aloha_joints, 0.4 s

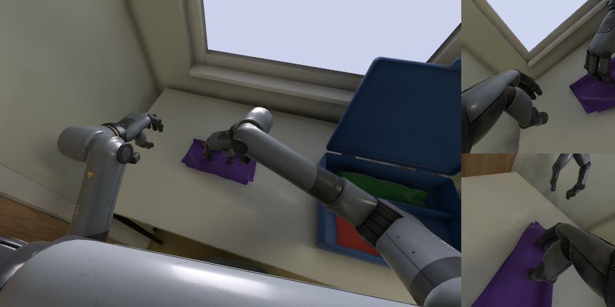R joints 37 21 -55 101 52 -64 -15, 472 113 826, 0 1 -100, 15 99 1, 52, tips 17 12 124, 27 81 125, 6 81 124, -16 81 121. L joints -20 16 6 139 23 -65 -2, 464 318 915, 30 -3 -95, -95 11 -30, 40, tips 16 -19 123, 26 -75 125, 6 -75 125, -15 -75 121. Torso joints 656. Base. Head 10 56. Camera 120 12 1398, 55 10 -83, 17 -99 0
[-0.349, 0.281, 0.103, 2.424, 0.401, -1.129, -0.039, 0.41, 0.016, -0.019, 0.123, 0.026, -0.075, 0.125, 0.006, -0.075, 0.125, -0.015, -0.075, 0.121, 0.645, 0.362, -0.967, 1.754, 0.901, -1.114, -0.257, 0.54, 0.017, 0.012, 0.124, 0.027, 0.081, 0.125, 0.006, 0.081, 0.124, -0.016, 0.081, 0.121, 0.656, 0.000, 0.000, 0.000, 0.173, 0.978]

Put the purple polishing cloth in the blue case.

[-0.349, 0.281, 0.103, 2.424, 0.401, -1.129, -0.039, 0.42, 0.016, -0.019, 0.123, 0.026, -0.075, 0.125, 0.006, -0.076, 0.125, -0.015, -0.075, 0.121, 0.637, 0.358, -0.974, 1.735, 0.900, -1.094, -0.271, 0.54, 0.017, 0.012, 0.124, 0.026, 0.080, 0.125, 0.006, 0.081, 0.124, -0.016, 0.081, 0.121, 0.656, 0.000, 0.000, 0.000, 0.172, 0.978]
